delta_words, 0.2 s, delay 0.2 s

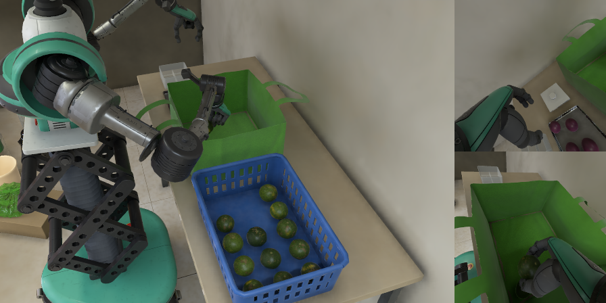R -76 835 1068, -37 92 -13, 48 31 82, 42, tips 15 18 124, 24 76 126, 6 76 125, -10 42 56, -22 41 51. L -153 722 1476, -1 100 -1, -96 -1 -29, 57, tips 15 -11 124, 24 -82 126, 6 -83 125, -10 -41 66, -21 -40 59. Base. Camera 990, 0 66 75, 100 0 0

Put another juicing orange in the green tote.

R left 19 down 94 away 18 ccw 2 tipleft 1 close 15t501515498i499492499m500492498r500500500l500500500 L right 0 open 1t500500500m500500500r500500500l500500500 B500500500
